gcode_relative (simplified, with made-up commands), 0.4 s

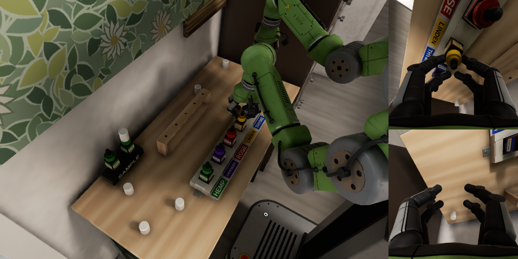R 433 -349 139, 0 0 -100, 27 96 0, 43, tips 18 -29 146, 18 30 146, -18 29 146, -18 -29 147. L 388 -105 95, 9 -14 -99, 86 51 0, 24, tips 18 21 147, 18 -19 146, -18 -11 144, -18 10 144. Base. Camera 208 511 763, 32 -53 -78, -84 -54 2

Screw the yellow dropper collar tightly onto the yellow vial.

T1 G91 G1 X0.0 Y0.0 Z0.0 A0.0 B0.0 C0.0 S42.4
T2 G91 G1 X-13.1 Y0.0 Z-0.6 A-0.3 B0.1 C-48.5 S8.2
T2 M100 (thumb) 0.0 -1.0 -0.5
T2 M100 (index) 0.0 4.1 -1.4
T2 M100 (middle) 0.0 3.7 -1.8
T2 M100 (ring) 0.0 -3.7 -1.7
